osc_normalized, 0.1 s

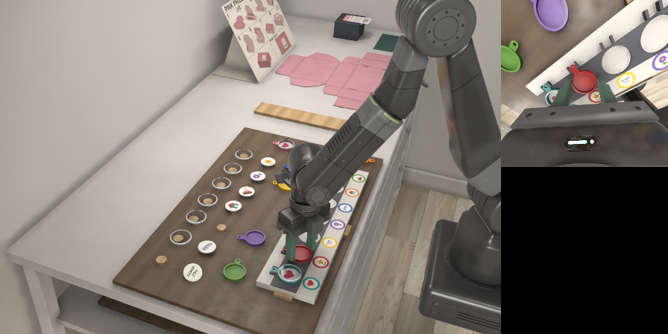R 440 120 48, 0 0 -100, -52 -86 0, 49. Base. Camera 223 1006 886, 30 -77 -56, -93 -37 2

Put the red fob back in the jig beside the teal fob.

[-0.003, 0.000, -0.008, 0.000, 0.000, 0.000, 0.20, 0.000, 0.000, 0.000]
